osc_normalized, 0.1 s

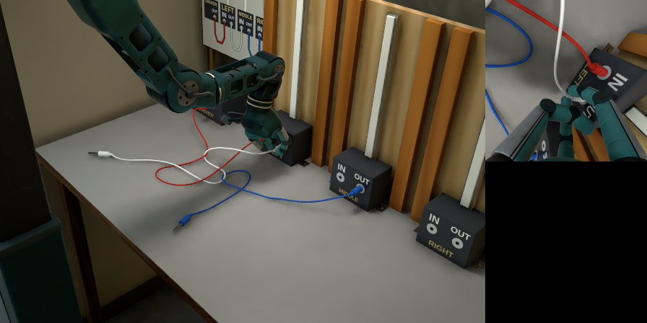R 548 1 877, 42 0 -91, 91 -1 42, 20, tips 0 29 104, 11 6 153, -11 6 152. Base. Camera -311 -823 1638, 56 61 -56, 74 -67 1

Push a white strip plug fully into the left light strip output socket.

[0.000, 0.000, 0.000, 0.000, 0.000, 0.000, 0.57, 0.000, 0.000, 0.000, 0.027, 0.018, -0.002, -0.031, 0.019, -0.003, 0.000, 0.000, 0.000]
